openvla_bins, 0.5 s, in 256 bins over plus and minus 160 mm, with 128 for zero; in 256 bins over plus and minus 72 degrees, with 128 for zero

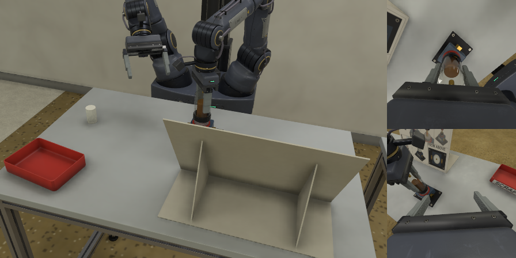R -140 -179 1100, 21 95 -24, -95 14 -28, 110. L 30 -78 1098, -4 83 56, -32 -54 78, 53. Base. Camera 668, 5 -83 -56

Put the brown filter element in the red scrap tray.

128 128 128 128 128 128 255 130 91 103 128 128 128 100 128 128 128
